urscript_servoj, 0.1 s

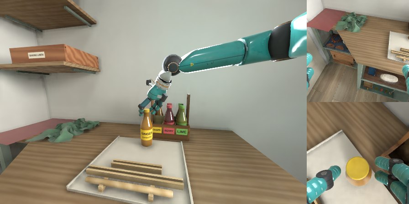R joints 72 81 -68 106 -111 53 -48, 564 -325 177, 56 8 -82, 14 -99 0, 49, tips 0 -34 145, 12 33 146, -12 33 146. L joints 22 71 27 131 -91 78 -79, 416 295 374, 70 -45 -56, -55 -83 -3, 126, tips 0 75 145, 12 -74 147, -12 -74 147. Torso joints 485. Base. Head -39 9. Camera 181 -58 300, 77 -61 -16, -62 -78 0
servoj([1.2612, 1.4111, -1.1852, 1.8448, -1.9288, 0.9319, -0.8338]) # right
rq_move(155) # right
set_thumb([0.000, -0.034, 0.145]) # right
set_index([0.012, 0.033, 0.146]) # right
set_middle([-0.012, 0.033, 0.146]) # right
servoj([0.3777, 1.2398, 0.4692, 2.2787, -1.5943, 1.3626, -1.3770]) # left
rq_move(0) # left
set_thumb([0.000, 0.075, 0.145]) # left
set_index([0.012, -0.074, 0.147]) # left
set_middle([-0.012, -0.074, 0.147]) # left
set_torso([0.485])
set_base([0.000, 0.000, 0.0000])
set_head([-0.6721, 0.1627])

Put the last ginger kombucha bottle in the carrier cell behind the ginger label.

servoj([1.2581, 1.4107, -1.1863, 1.8490, -1.9418, 0.9301, -0.8263]) # right
rq_move(154) # right
servoj([0.3779, 1.2400, 0.4684, 2.2785, -1.5946, 1.3623, -1.3771]) # left
set_head([-0.6696, 0.1639])
